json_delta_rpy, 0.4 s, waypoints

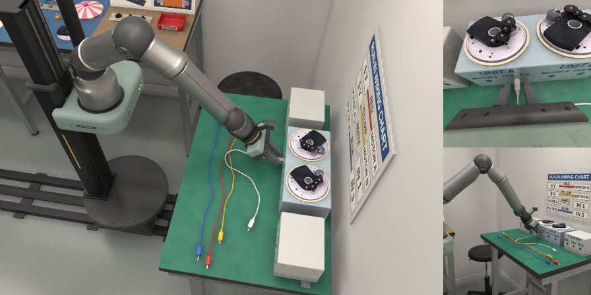R 685 -145 52, 69 -1 -72, -1 -100 0, 27. Camera 616 -885 1042, -9 60 -79, 99 16 0

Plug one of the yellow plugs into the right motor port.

{"arm": {"position": {"x": -15.7, "y": -5.4, "z": 17.0}, "rotation": {"roll": 0.0, "pitch": 0.0, "yaw": -3.2}}}
